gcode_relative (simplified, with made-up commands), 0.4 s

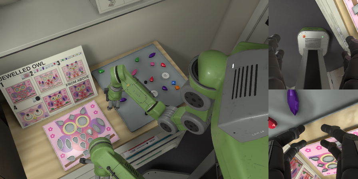R 422 -368 56, 15 5 -99, -28 96 1, 31, tips 18 -24 147, 18 23 147, -18 23 146, -18 -23 147. L 389 6 136, 0 0 -100, 0 -100 0, 126, tips 18 74 147, 18 -74 147, -18 -74 147, -18 74 147. Base. Camera 291 284 1224, 2 -54 -84, -99 -11 5

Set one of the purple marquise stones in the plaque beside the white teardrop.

T1 G91 G1 X-26.7 Y-37.2 Z-11.9 A0.8 B-1.8 C12.4 S31.4
T2 G91 G1 X0.0 Y-0.3 Z0.0
